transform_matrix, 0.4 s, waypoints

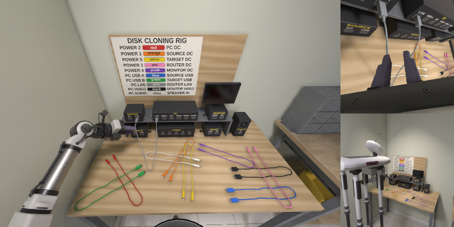R 688 292 200, 66 -49 -57, 12 -68 73, 23. Base. Camera 255 14 678, 78 13 -61, 16 -99 0
matrix: 0.739 0.123 0.662 0.688 0.551 -0.676 -0.489 0.292 0.388 0.726 -0.568 0.200; gripper: 0.023
base: 0.000 0.000 0.000

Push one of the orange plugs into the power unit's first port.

matrix: 0.781 0.175 0.600 0.661 0.358 -0.912 -0.199 0.268 0.512 0.370 -0.775 0.205
